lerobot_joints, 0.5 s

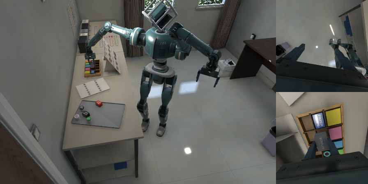R joints 32 100 -86 65 -52 50 -88, 172 -727 908, -1 0 -100, 63 -78 -1, 37. L joints 140 -10 110 108 44 71 99, 311 473 1218, 0 0 -100, 0 -100 0, 110. Torso joints 500. Base. Camera 1346 506 1984, -64 -35 -68, -48 88 0
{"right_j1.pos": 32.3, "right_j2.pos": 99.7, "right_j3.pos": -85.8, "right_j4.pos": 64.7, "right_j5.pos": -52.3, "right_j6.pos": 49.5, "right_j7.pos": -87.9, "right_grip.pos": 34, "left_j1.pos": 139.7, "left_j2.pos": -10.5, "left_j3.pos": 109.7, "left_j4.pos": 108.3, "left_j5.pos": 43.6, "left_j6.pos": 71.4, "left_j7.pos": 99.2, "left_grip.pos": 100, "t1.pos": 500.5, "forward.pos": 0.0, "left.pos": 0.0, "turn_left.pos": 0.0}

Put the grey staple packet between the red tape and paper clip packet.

{"right_j1.pos": 32.3, "right_j2.pos": 99.7, "right_j3.pos": -85.6, "right_j4.pos": 64.7, "right_j5.pos": -52.6, "right_j6.pos": 49.6, "right_j7.pos": -87.7, "right_grip.pos": 0, "left_j1.pos": 139.8, "left_j2.pos": -10.4, "left_j3.pos": 109.7, "left_j4.pos": 108.3, "left_j5.pos": 43.7, "left_j6.pos": 71.4, "left_j7.pos": 99.1, "left_grip.pos": 100, "t1.pos": 500.5, "forward.pos": -1.8, "left.pos": -1.3, "turn_left.pos": -0.6}
